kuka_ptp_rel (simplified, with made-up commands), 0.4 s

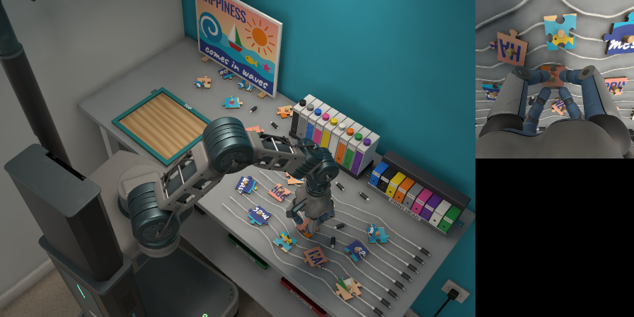R joints 122 -85 37 93 -1 50 -71, 316 -397 45, 0 1 -100, 83 56 1, 30, tips 0 -24 157, 25 0 158, 0 24 157, -24 0 158. Torso joints 564. Base. Camera -429 -682 1270, 51 37 -77, 60 -80 1

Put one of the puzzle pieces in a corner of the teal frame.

PTP_REL {A1 -0.19, A2 0.23, A3 1.20, A4 0.29, A5 0.02, A6 -1.48, A7 -0.07}
GRIP(29.9)
